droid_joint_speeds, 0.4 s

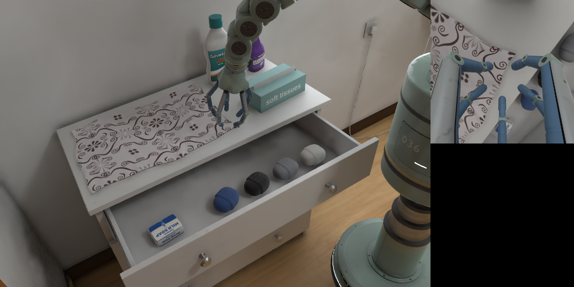R joints 29 20 12 16 -24 15 -99, 452 -441 229, 7 -22 -97, 44 88 -17, 60, tips 0 -36 192, 35 -11 192, 21 30 192, -21 29 192, -34 -11 192. Torso joints 217. Camera 901 375 923, -33 -68 -65, -86 50 -9

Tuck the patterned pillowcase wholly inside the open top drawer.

[0.32, 0.27, -0.15, -0.39, 0.85, 0.26, -0.47, 0.67, 0.000, 0.000, 0.000, 0.000, 0.000, 0.000, 0.000, 0.000, 0.000, 0.000, 0.000, 0.000, 0.000, 0.000, 0.000, 0.002]
